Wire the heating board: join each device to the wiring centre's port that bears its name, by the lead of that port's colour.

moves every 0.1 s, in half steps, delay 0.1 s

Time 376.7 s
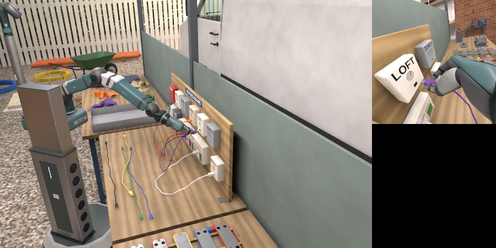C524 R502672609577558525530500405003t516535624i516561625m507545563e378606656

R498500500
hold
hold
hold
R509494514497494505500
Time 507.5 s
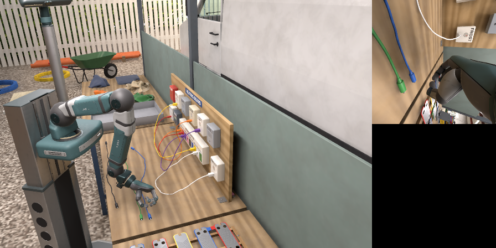C524 R450728528525571434593500536003t517533607i518559608m506543574e431602541

Rt500497500
R500498500t500499499
hold
R500500500
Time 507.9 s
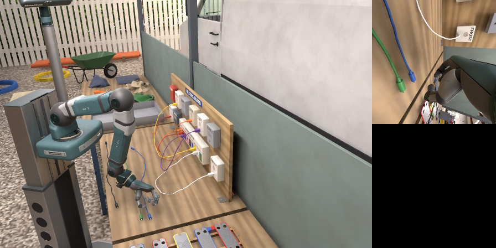C524 R450728528525571434593500536014t518527607i517568608m506543574e431602541

hold
R500502500
R498518502
R495538503
R495546503
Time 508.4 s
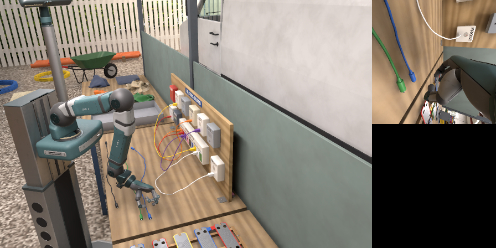C524 R450729528525571434593500536014t518526606i517568608m506543574e432603541

R497544503
R498540502
R498536500
R498530498
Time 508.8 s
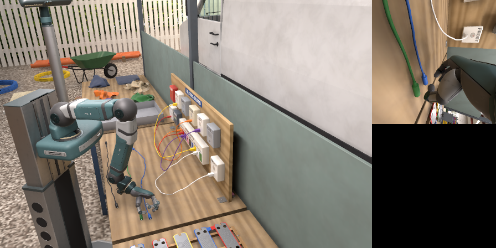C524 R449739528525571434593500536014t518526606i517568608m506543574e434615540

R501526496
R500518498
hold
Rt506498501
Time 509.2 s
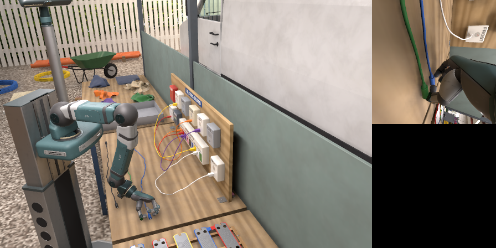C524 R449743527525571434593501536013t513528605i517568608m506543574e434618539

Rt507498502
Rt508498502
Rt508500502i500498500
R502506502t506504501i500495500
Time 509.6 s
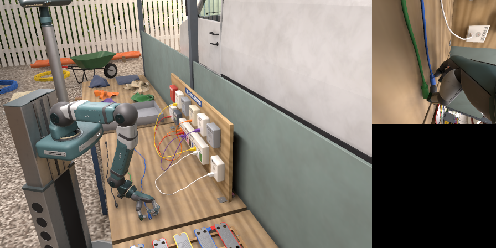C524 R449743527524571434593502536013t512528606i517568608m506543574e434618539

R502502502
R502502502501500496500t505504500i501495500
Ri500495500
Ri501495500
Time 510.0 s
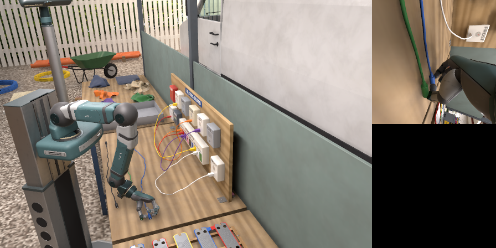C524 R449742527524571434593501536007t514531606i518563608m506543574e434617539

Rt504497500i501495500
Ri500495500
R500502502i500495500
Rt503498501i500495500
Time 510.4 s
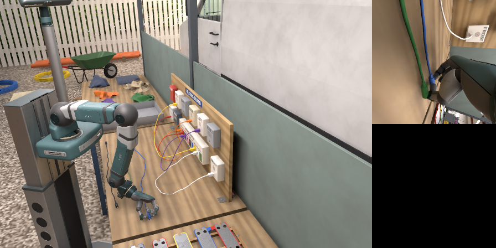C524 R449742527525571434593501536005t514530606i518557608m506543574e434618539

Rt503499501i500497500
R500498502t504504500i501497498
R500490502t504509497i501494495m500500497
R499476504t503513495i502490493
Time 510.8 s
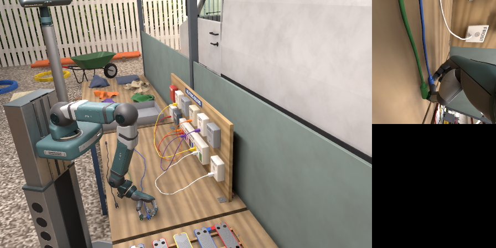C524 R449742527525571434593501536004t515529606i519553608m507543574e434617539

R497460505m500500497
R496456509t501506496i502492495m500500497
R496458509502500498500t500503497i500494496m500500497
R499472506m500500497
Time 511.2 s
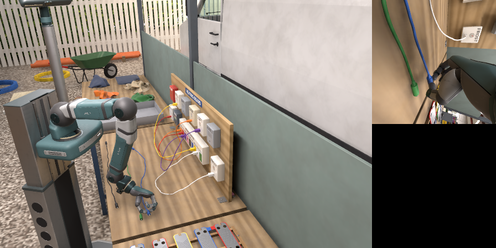C524 R448735529526571434593500536002t517532608i520555609m507544570e433611540

R500488502500500500500m500500497
Rm500500497
Rt501504498i501495498m500500497
Rt501505498i501495499m500500497
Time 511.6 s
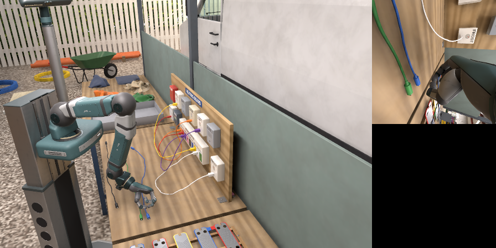C524 R448732530526571435593499536000t517535605i520550605m507544566e433607541

Rt500500502i499506503m500500509
R491504496t500492502i498517503
R479512493500504500500i497517502
R473516492500504500500
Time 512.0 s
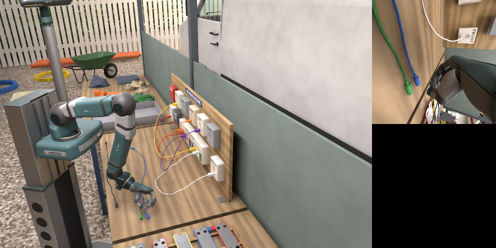C524 R447732529525571434593500536003t518533606i519558608m507543573e433608540

R473520492498504500500
R475522493498504500500
R477524493500504500500
R483524494500504500500
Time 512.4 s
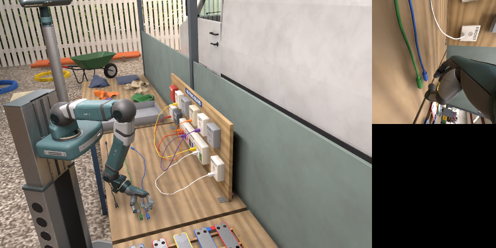C524 R442736528524571433594500533011t518529606i517565608m507544574e433613538

R487524495
R491526496
R493526496
R489518496500502502500
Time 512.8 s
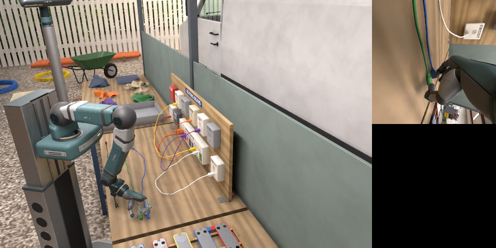C524 R439741527522570433595500531011t518529606i517565608m507544574e433620536

R479516493499502504500
R473516490497502505500
R472514486496502507500i500500501
R482498488497502505500
